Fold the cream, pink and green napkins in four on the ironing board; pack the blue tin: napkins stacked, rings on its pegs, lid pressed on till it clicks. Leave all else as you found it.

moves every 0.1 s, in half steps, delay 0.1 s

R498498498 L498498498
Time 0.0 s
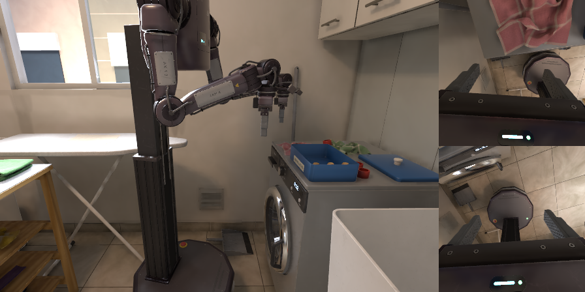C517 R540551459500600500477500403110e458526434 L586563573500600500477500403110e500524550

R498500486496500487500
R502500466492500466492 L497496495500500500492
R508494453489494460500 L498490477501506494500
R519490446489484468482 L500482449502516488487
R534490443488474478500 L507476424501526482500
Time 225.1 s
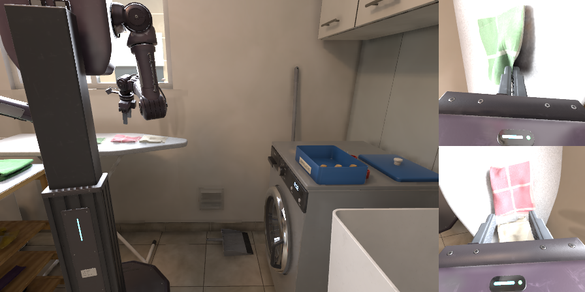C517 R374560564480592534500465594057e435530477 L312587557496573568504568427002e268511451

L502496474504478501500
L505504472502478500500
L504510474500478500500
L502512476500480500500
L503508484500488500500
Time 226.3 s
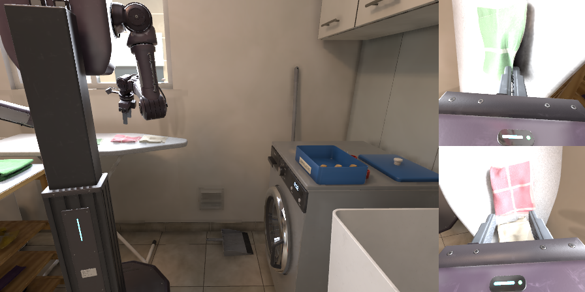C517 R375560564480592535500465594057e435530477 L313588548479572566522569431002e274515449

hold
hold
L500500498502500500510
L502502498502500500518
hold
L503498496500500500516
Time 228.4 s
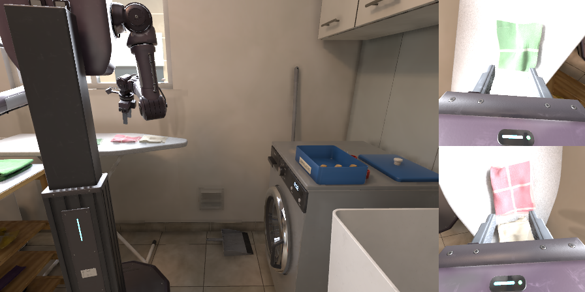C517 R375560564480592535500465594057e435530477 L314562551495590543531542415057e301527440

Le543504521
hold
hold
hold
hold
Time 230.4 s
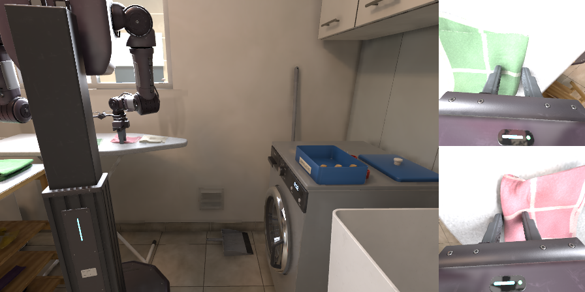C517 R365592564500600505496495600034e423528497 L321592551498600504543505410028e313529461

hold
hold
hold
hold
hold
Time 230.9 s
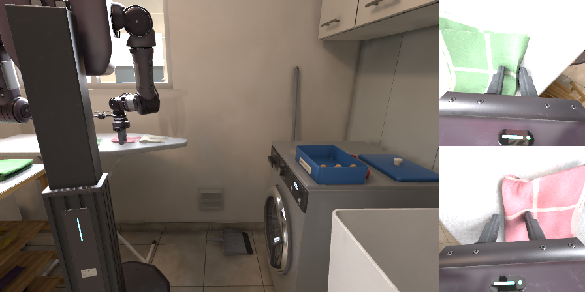C517 R365592565500600505496495600043e423528497 L321592551498600504543505410025e313530461

R499500506502500500481 L499502506
R498502514502500498471 L496502513502500500490
R499502516 L494502513
R500502514500500500462 L494502511500500500490
R500502512 L494502511
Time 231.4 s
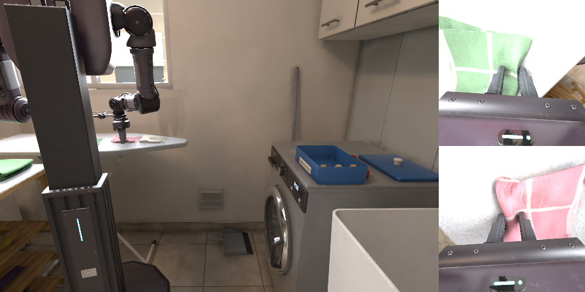C517 R365592567500600506496494600016e423527499 L321592553497600505543506410025e312529463

R501502508 L494502511
R501502508 L496502510500500500491
R500502510 L497502508500500500492
R501500506 L497502504
R502496502 L500498502500500500495
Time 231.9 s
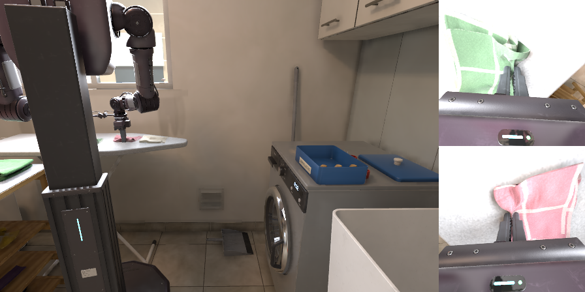C517 R364592570500600506496494600002e422527502 L319592555498600505543505410005e312529466

hold
hold
hold
hold
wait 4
R501472508496500499500 L495472505496500497500
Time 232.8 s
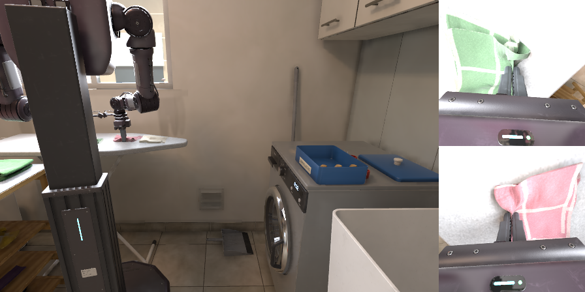C517 R364592571500600506496494600002e422527502 L319592556498600505543505410002e312529466

R501446518494500501500 L491446515494500497500
R498434524499500504500 L492434521500500498500
R498432522507498505500 L493432519510500500500
R501426520521498510500 L491426519522500500500
R501422518530498513500 L491422517532502501500
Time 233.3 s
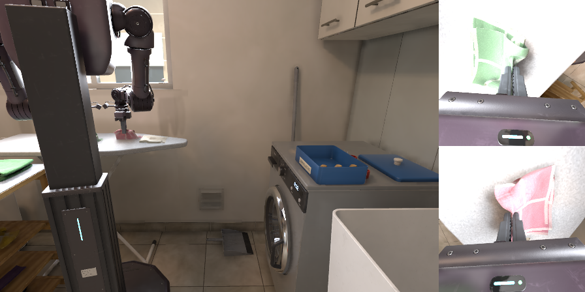C517 R364579576498600505496494600002e415526501 L317579560499600506543506410002e319528469

R501420518534498514500 L493418517536502502500
R501420520534498514500 L493420519538500502500
R506424523534496514500 L489424518538500502500
R515430521532500516500 L485432516534498502500
R540448513521520518500 L477448506525486496500
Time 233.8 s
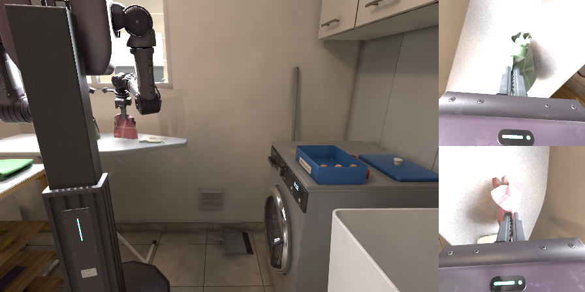C517 R365557582485592535496464593002e426528497 L314557565497592538542536416002e316530460

R568466505509540520500 L470466495516472489500
R591480503505552521500 L464480486509462485500
R603490501503558521500 L460488483507460483500
R609494500500558522500 L459492481507458483500
R609494500498558522500 L458492483505458483500
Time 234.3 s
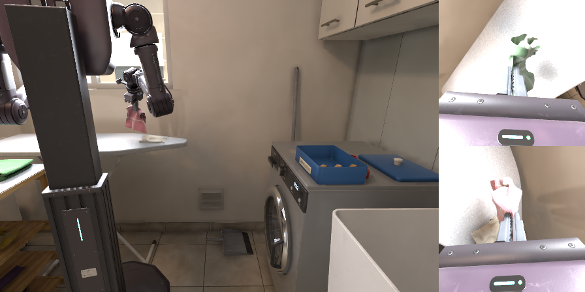C517 R384549584485585551537457583002e441529488 L305549564494586550565542436002e315530454

R608494500498558522500 L456492482505460483500
R608494500501558520500 L455492480505460483500
R608496498501558520500 L457494481505458483500
R608494498500560522500 L457492481505458483500
R606494498500560522500 L457492481507460483500
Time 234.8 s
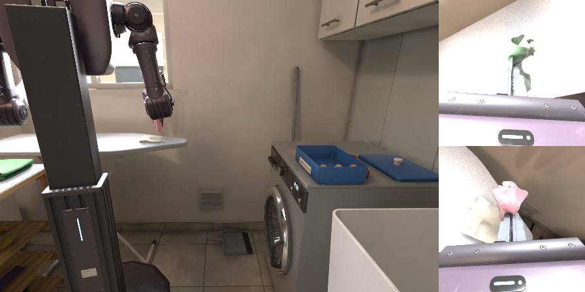C517 R414547585496583555582471550002e441529473 L294547560488585551590531469002e318530449

R608494498501558520500 L457494481507460483500
R608494498501558520500 L456492482505460483500
R608494498498558522500 L457492481505460483500
R608494498498558522500 L459492481505458485500
R598496496501554520500 L461494481505462485500
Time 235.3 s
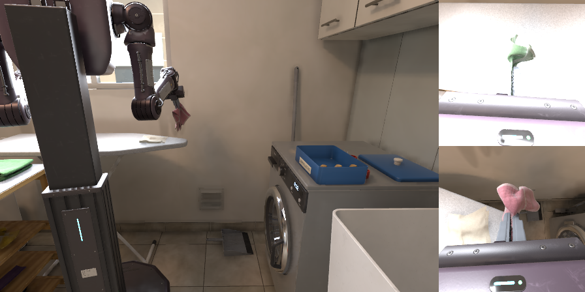C517 R443546585509584553600491497003e429530472 L282545555483585551599515507002e322530449

R561496496500534510500 L476496488504476490500
L493498495
L499498496
hold
hold
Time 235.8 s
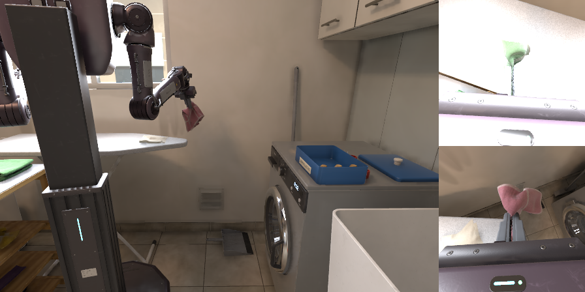C517 R457546585514586550596500472003e427530476 L277544552480585549596508526002e322530448

hold
R500498500
hold
hold
hold
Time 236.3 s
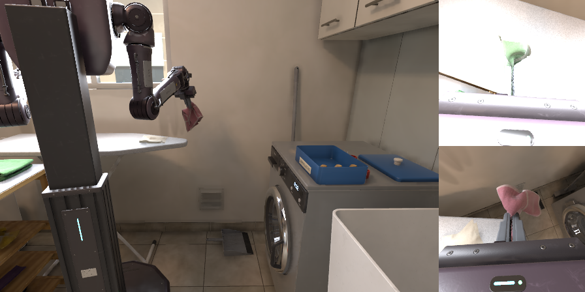C517 R457546585514586550596500472003e427530476 L277544552480585549596508526002e322530448

R498498498
hold
hold
hold
hold
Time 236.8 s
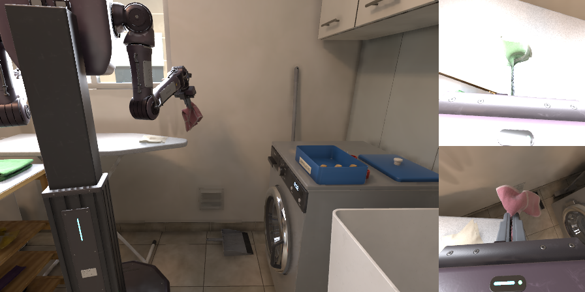C517 R457546585514586550596500472003e427530476 L277544552480585549596508526002e322530448

hold
hold
hold
hold
hold
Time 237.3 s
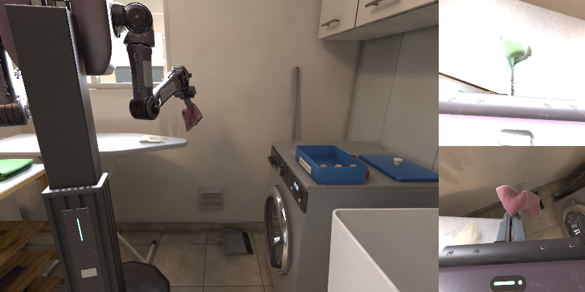C517 R457546585514586550596500472003e427530476 L277544552480585549596508526002e322530448

hold
hold
hold
hold
hold
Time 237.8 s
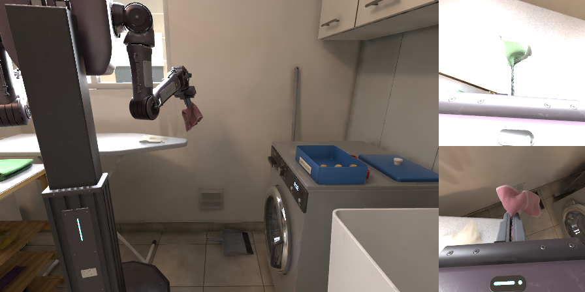C517 R457546585514586550596500472003e427530476 L277544552480585549596508526002e322530448

hold
hold
hold
hold
hold
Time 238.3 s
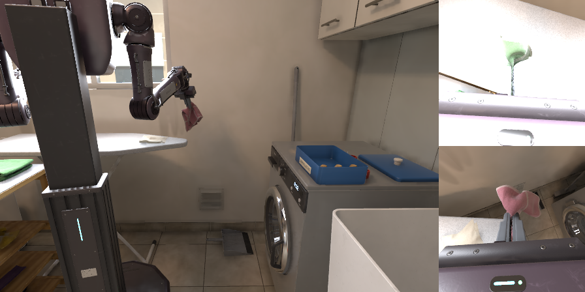C517 R457546585514586550596500472003e427530476 L277544552480585549596508526002e322530448

hold
hold
hold
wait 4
B500499499
B500495491
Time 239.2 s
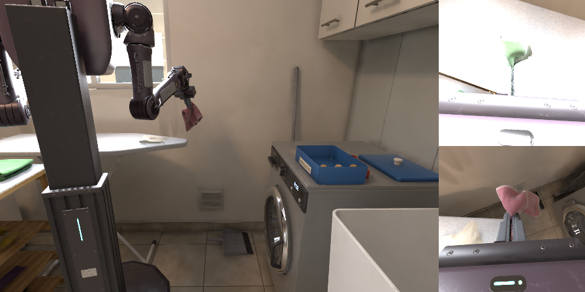C517 R457546585514586550596500472003e427530476 L277544552480585549596508526002e322530448

B499488479
B498480466
B497472455
B497466445
R507500497502500502500 B496461436
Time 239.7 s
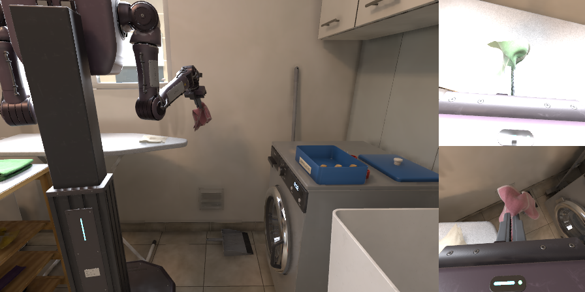C517 R477545578519585548593500463003e437530472 L294545562485585551598507516002e330530454

B495458430
B495456426
B495456425
B494456426
B494458429
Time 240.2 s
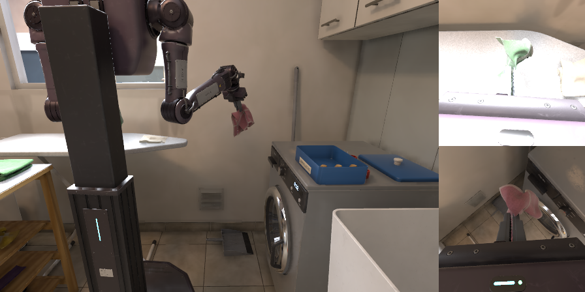C517 R531546548531585542580501440003e463530457 L351544582499585553599508490002e356530468

B495461434
B496465441
B497471451
L494500501 B498478462
R494496501 B499485474
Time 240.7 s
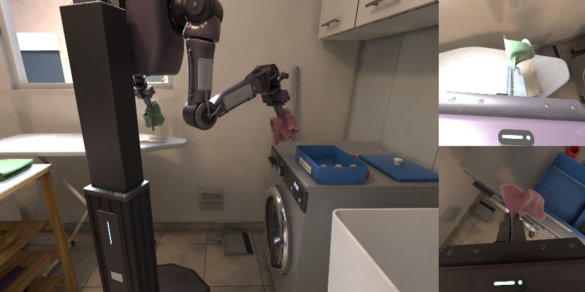C517 R571546510539585534563501423003e483530438 L404544585511585552594508467002e382530474

B500492487
B502498493
B508502488
B517504475
B525505461
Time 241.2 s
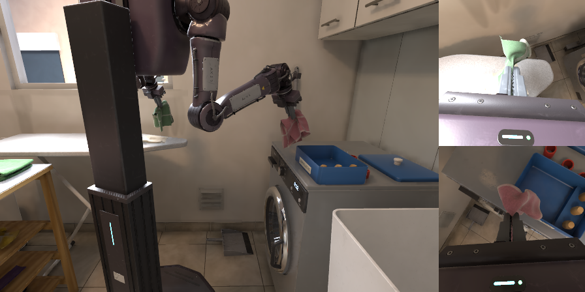C517 R579545500542585531558501419003e487530433 L416544586515585551592508461002e388530476

B532506449
B537506440
B542507434
B544507429
B546507426
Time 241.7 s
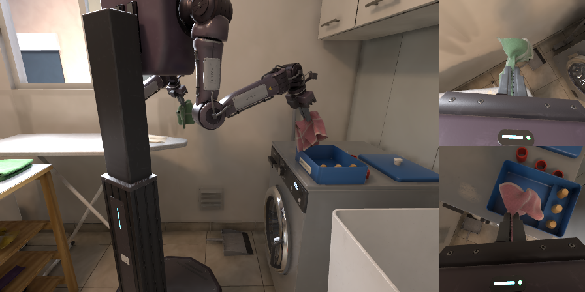C517 R593546488547585522541501409003e490530440 L451544604524585547582508443002e401530502

B546507425
B545508427
B542507432
B538506439
B533506448
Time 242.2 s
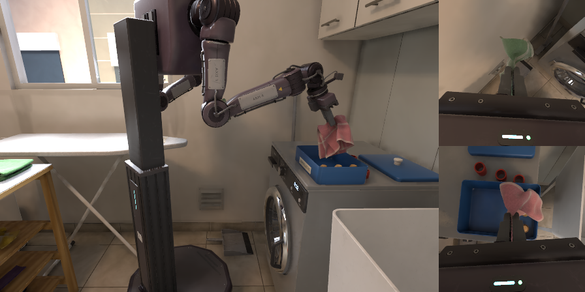C517 R607546465551585508514501401003e495530449 L503544616536585538563508423002e426530532

B526505458
B518504470
B510502483
hold
hold
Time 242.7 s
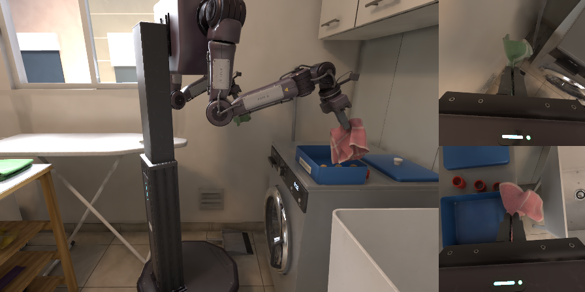C517 R612546453552585501500501400003e498530453 L531544617541585533551508415002e442530544

hold
hold
hold
hold
hold
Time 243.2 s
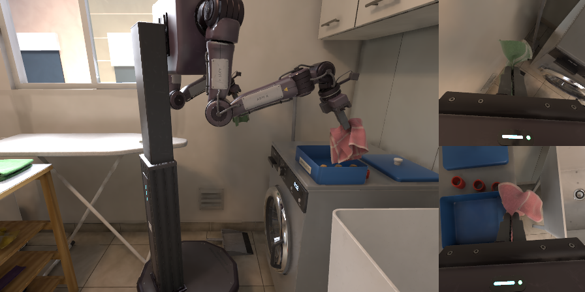C517 R612545452552585501500501400003e499530452 L530544616542585533552508415002e443530544

hold
hold
hold
hold
hold
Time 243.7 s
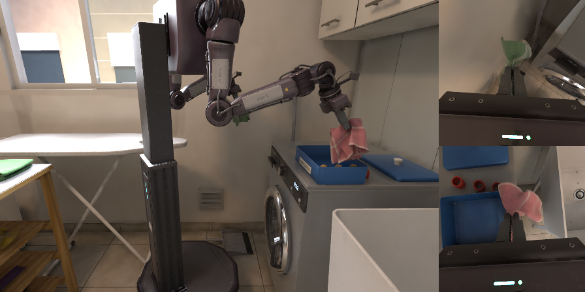C517 R612545452552585501500501400003e499530452 L530544617542585533551508415002e443530544

hold
hold
hold
R498498500
hold
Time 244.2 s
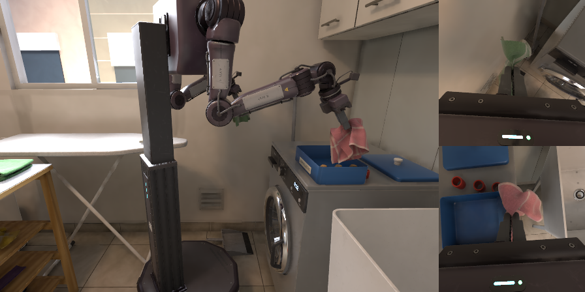C517 R612546452552585501500501400003e499530452 L530544617542585533551508415002e443530544

hold
hold
hold
hold
hold
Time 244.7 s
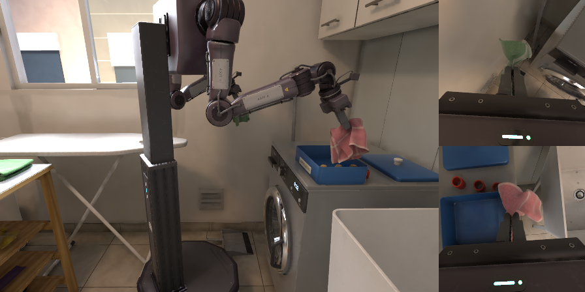C517 R612546452552585501500501400003e499530452 L530544617542585533551508415002e443530544

hold
hold
hold
hold
hold
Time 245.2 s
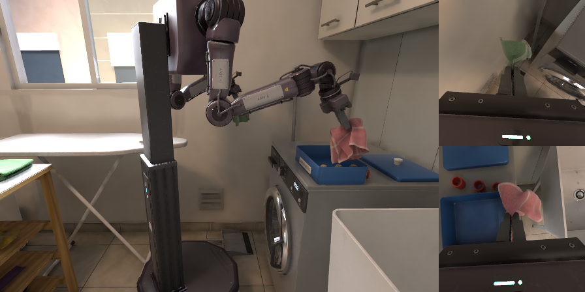C517 R612546452552585501500501400003e499530452 L530544617542585533551508415002e443530544

hold
R502506537504498503500
R506514574509498506500
R507524580509498508500
R506536570507496509500
R502556549500498514500
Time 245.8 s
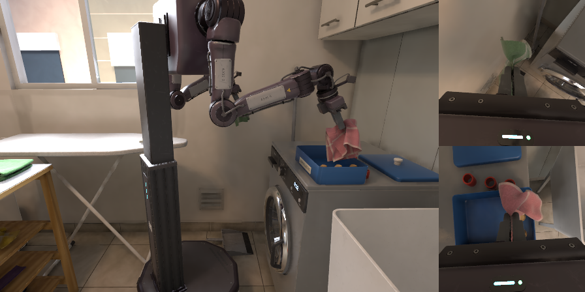C517 R613549465549587505501505400003e502530450 L530544617542585533551508415002e443530544

R499572530495500519500
R498580522489500529500
R500578526483502538500
R499570532476504545500
R498562538474506548500
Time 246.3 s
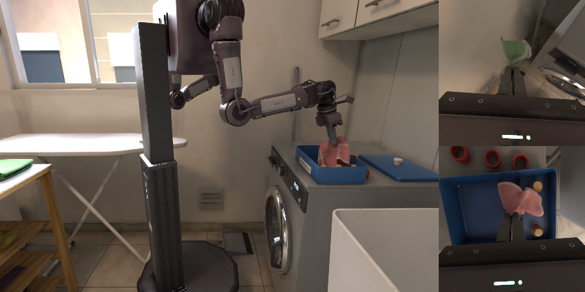C517 R614568475527596498501498400003e514529447 L530544616542585533551508415002e443530544

R497554542480504535500
R499550544489502518500
R496548546497502508500
R496544548
R496542546
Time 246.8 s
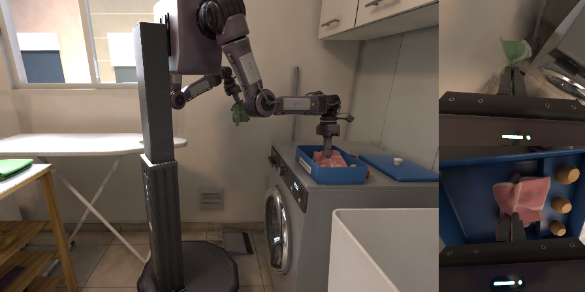C517 R614584487500598482500482402003e533523455 L530544617542585533551508415002e443530544

R499538542
R500534538
R498528534500500498523
R496514522
hold
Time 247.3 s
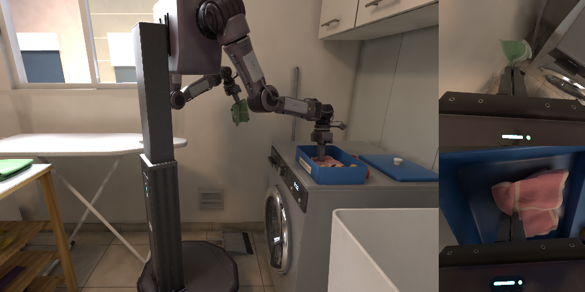C517 R614595498500598482500482402003e537521462 L530544617542585533551508415002e443530544

hold
R498498498
hold
hold
hold
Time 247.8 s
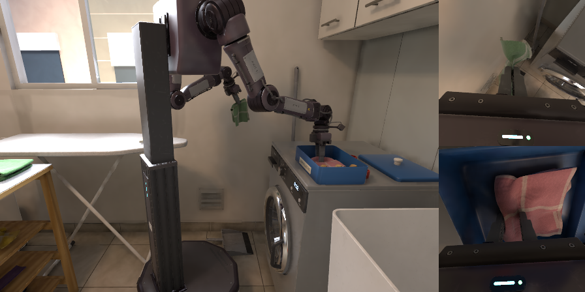C517 R614595499500598482500482402026e537520463 L530544617542585533551508415002e443530544

hold
hold
hold
R496498497
hold
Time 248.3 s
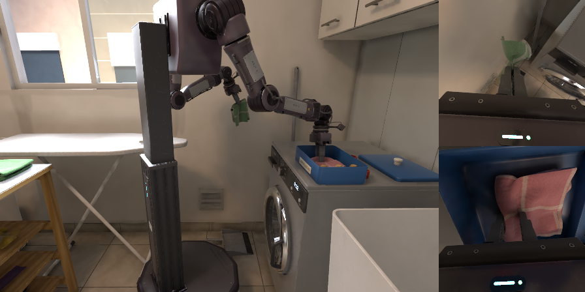C517 R614595499500598482500482402026e537520463 L530544617542585533551508415002e443530544

hold
R498498498
hold
hold
hold
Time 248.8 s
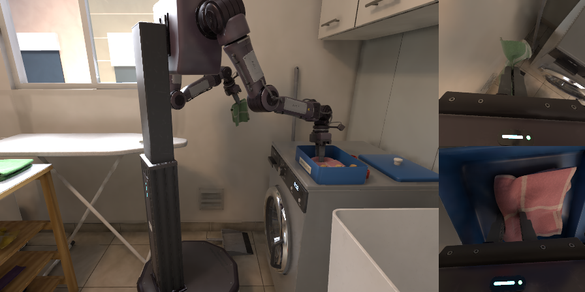C517 R613595499500598482500482402026e537521462 L530544617542585533551508415002e443530544

hold
hold
hold
hold
hold
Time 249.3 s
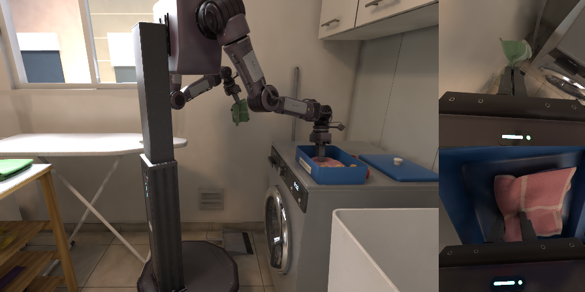C517 R613595499500598482500482402026e537521462 L530544617542585533551508415002e443530544

R497470504
R499442508500500500508
R499424508
R495418503500498500515 L498498500
R493412495503492492500 L502500502
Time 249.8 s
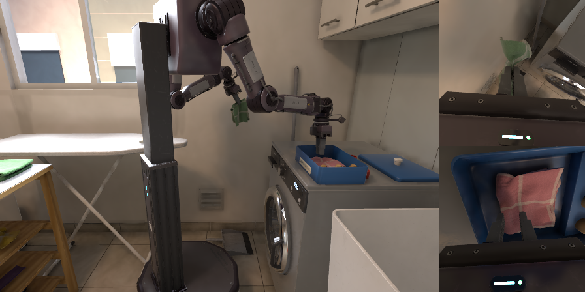C517 R614585500501598483500483402026e536521462 L530544617542585533551508415002e443530544

R488414488507482485500 L508500503498498500500
R481420481512470476500 L513500506498496500500
R474424473516462466500 L516502511496494499500
R470424471517460460500 L516502511496494497500
R470424475517458460500 L518502511496494497500
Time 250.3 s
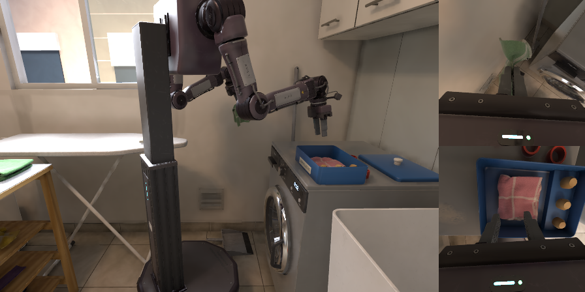C517 R610562497521598494518490402041e524527451 L533545619541585532554506416002e445530547

R471424477517458460500 L520502512496494497500
R473428477515462462500 L518502513496494499500
R482456485508476477500 L511502508
R493486495
hold
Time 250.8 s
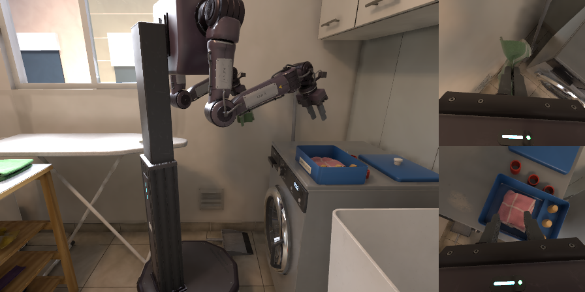C517 R603544490549585519547492412041e498530449 L538546622540586532558503419002e449530552

hold
hold
hold
hold
L496498497
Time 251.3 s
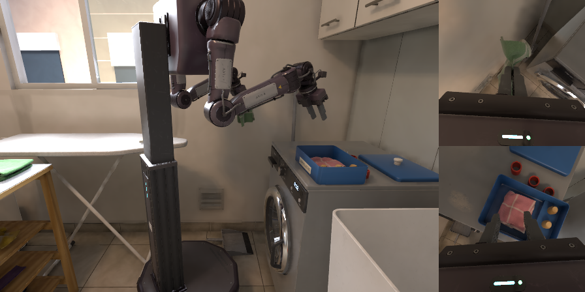C517 R603544490549585519547492412041e498530449 L538546622540586532558503419002e449530552

hold
hold
R498498498
hold
hold
